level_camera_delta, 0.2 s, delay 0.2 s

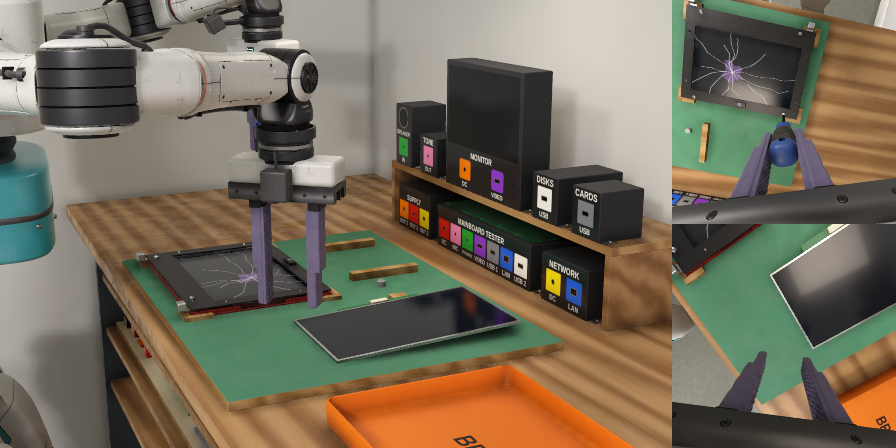R -61 391 1166, 0 100 0, 95 0 -30, 50. L -117 294 1635, 0 100 0, -67 0 74, 31. Base. Camera 489, 0 25 97, 100 2 0

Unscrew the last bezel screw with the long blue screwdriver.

R500500500 L500508499500554500469 B500500500
